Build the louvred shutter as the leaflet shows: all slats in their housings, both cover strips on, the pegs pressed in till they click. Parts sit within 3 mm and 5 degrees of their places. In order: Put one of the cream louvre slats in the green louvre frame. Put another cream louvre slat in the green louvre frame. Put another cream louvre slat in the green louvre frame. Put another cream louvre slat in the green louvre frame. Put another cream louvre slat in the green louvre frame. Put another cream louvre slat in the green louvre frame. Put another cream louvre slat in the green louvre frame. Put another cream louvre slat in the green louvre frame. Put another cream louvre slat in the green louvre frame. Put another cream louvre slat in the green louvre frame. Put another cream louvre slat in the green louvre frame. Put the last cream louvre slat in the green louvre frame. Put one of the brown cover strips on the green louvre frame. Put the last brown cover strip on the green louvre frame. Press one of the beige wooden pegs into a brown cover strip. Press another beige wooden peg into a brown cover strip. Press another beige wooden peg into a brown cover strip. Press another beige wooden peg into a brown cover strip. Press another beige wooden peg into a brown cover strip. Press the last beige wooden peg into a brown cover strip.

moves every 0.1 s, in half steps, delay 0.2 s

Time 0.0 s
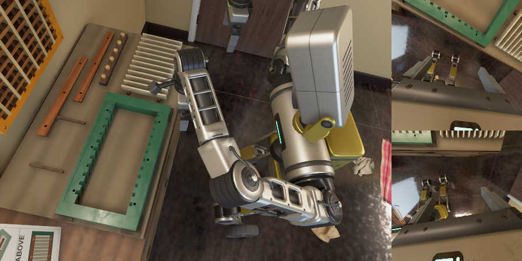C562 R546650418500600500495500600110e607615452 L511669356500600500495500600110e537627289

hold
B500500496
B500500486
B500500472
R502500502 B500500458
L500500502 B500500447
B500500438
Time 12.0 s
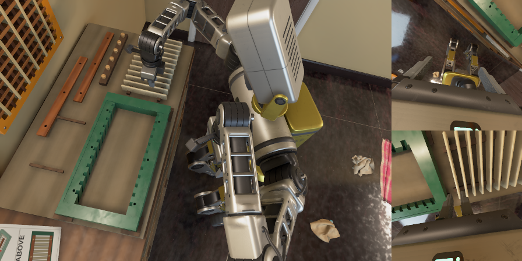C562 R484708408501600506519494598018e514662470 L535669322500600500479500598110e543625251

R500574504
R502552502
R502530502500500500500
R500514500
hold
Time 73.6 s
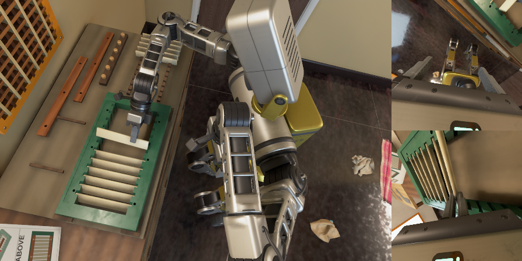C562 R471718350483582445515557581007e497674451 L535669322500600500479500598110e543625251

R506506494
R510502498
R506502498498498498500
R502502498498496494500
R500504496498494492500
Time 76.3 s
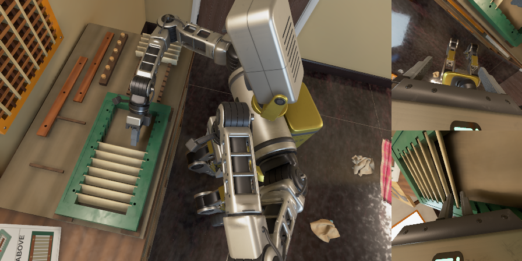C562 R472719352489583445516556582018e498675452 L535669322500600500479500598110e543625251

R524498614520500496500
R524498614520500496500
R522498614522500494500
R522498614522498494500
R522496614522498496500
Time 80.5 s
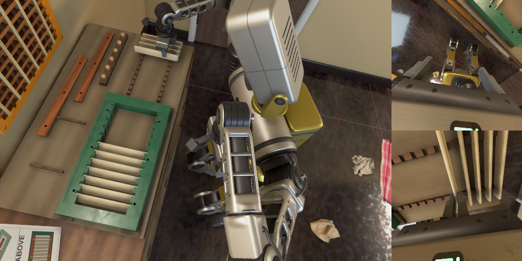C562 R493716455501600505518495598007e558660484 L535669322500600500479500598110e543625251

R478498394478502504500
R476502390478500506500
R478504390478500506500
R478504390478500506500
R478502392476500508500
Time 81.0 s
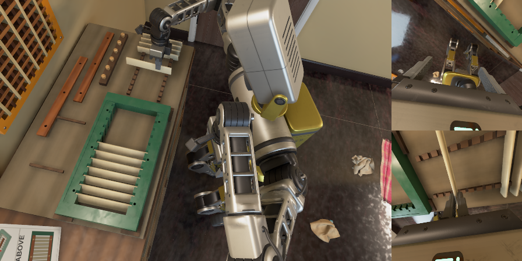C562 R487711429496599488519513597007e546662483 L535669322500600500479500598110e543625251

R476502392476500508500
R476502392478500506500e434506476
R476502392478502506500e432504470
R476500392478502508500
R478500392478500508500
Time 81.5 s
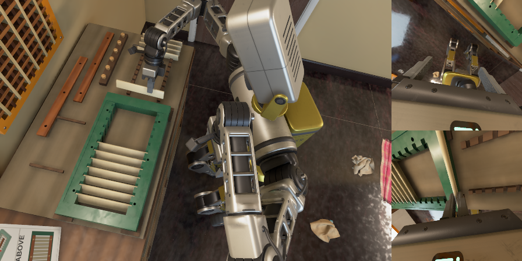C562 R481712400491594468518533593007e528665478 L535669322500600500479500598110e543625251

R478500392478500506500
R476502394478500506500
R476506400480502506500
R480512412482502506500e454518454
R486518438e468512468
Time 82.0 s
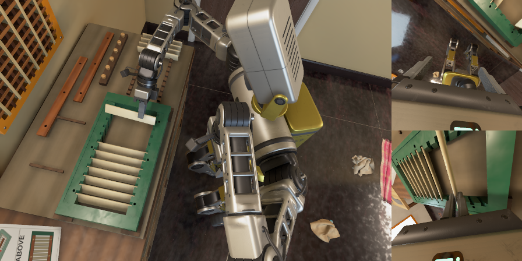C562 R475713371486586451516551584007e511668467 L535669322500600500479500598110e543625251

R490522466496500502500e480512476
R496516486498500502500e492510488
R498506496e498504496
Re500498500
hold
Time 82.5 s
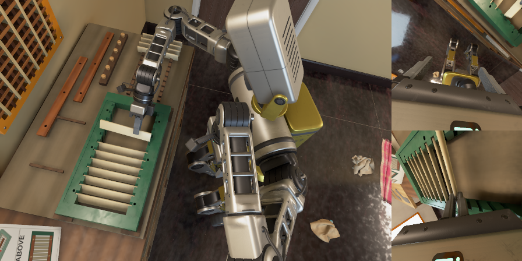C562 R473717359484582445516557580007e503672458 L535669322500600500479500598110e543625251

hold
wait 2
R498508496
R496514492502500500500
R498516490
R500514490
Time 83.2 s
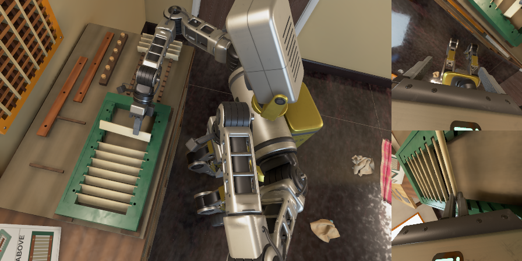C562 R473718358483582445515557581007e502672458 L535669322500600500479500598110e543625251

R504508494
R510502496
R508502498500498496500
R502502498498494494500
R500504496498494492500
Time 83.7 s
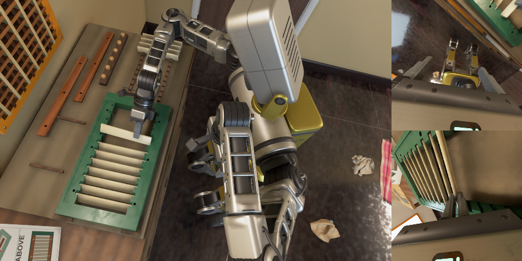C562 R473720356483582446516557581007e501674456 L535669322500600500479500598110e543625251

R500508494500496494500
R498514490
R496522486
R496526484
R496526484
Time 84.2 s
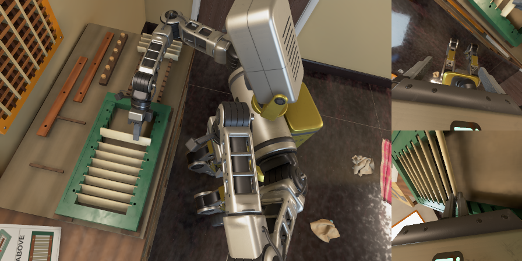C562 R473722355489583445515556581007e500675454 L535669322500600500479500598110e543625251

R496520486500500500500
R498514492
hold
R500502500
hold
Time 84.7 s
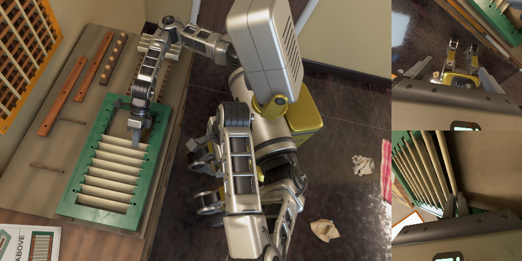C562 R472727351489582444515557581007e498678451 L535669322500600500479500598110e543625251

hold
R500502500500500500511
hold
hold
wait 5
R502488506
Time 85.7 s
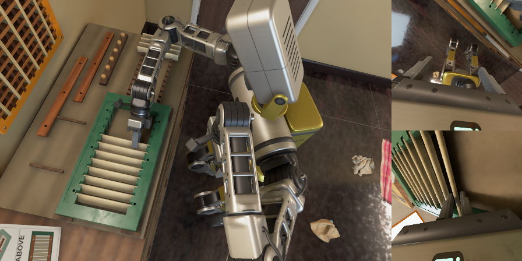C562 R472728351489582444515557581018e498678451 L535669322500600500479500598110e543625251

R504470520
R508456542502500500500
R512452568506500498500
R516460590512500498500
R520478604516500496500
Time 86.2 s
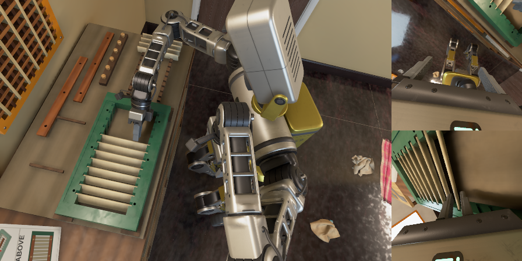C562 R473721358489583445515556582018e501675455 L535669322500600500479500598110e543625251

R524492610520498496500
R524498612520498496500
R524498612520500494500
R522498612522500494500
R522498612522500496500
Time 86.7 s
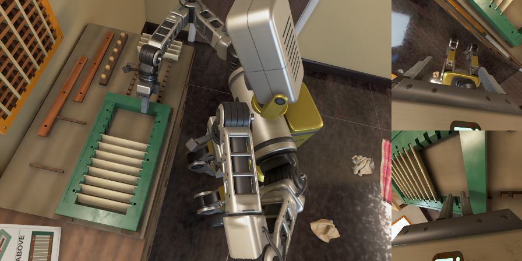C562 R479716386492591459517542589018e516668471 L535669322500600500479500598110e543625251

R522498614520500496500
R524496614520500496500
R524496614522500496500
R524496614522500494500
R522496614522500494500
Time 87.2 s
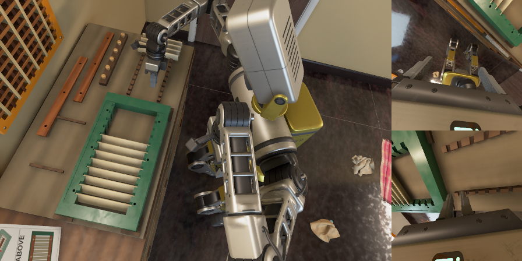C562 R485715416495597476518524595018e536664481 L535669322500600500479500598110e543625251

R522496614520500496500e560496510
R522496612520500496500e560500508
R522496610520500496500
R520496604520500496500
R516496588518500496500
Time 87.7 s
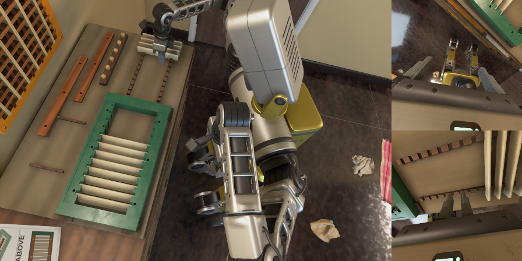C562 R491714446499600494519506598018e554662484 L535669322500600500479500598110e543625251

R512496562512500498500
R508498536508500498500
R502500514
R500500504
hold
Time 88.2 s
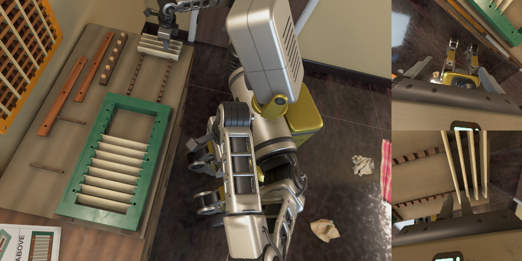C562 R495713464501600506519494598018e562660484 L535669322500600500479500598110e543625251

R500500500
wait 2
R500516500
R500532500
R502546502
R502550502e500504500
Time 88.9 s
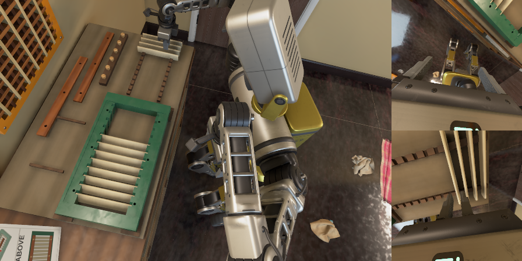C562 R495714464501600506519494598018e562660484 L535669322500600500479500598110e543625251

R502542502
R500530502500500502500
R500520502
R500510500
R500504500
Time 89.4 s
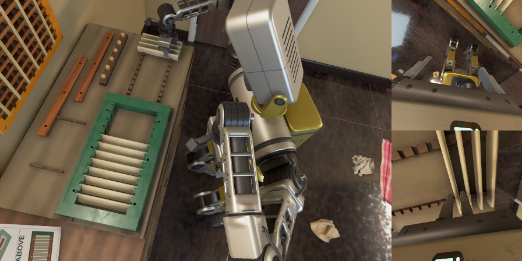C562 R495726465501600506519494598018e562660484 L535669322500600500479500598110e543625251

hold
hold
R500500500500500500482
hold
hold
